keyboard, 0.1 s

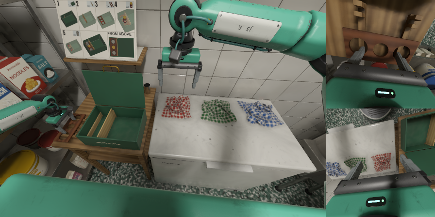R 53 277 365, 0 100 0, -100 0 10, 110. L -593 643 422, 1 100 -1, -9 -1 -100, 90. Base. Head 6 49. Camera 683, 0 75 66, 100 0 0

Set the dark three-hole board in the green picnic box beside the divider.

L> f5
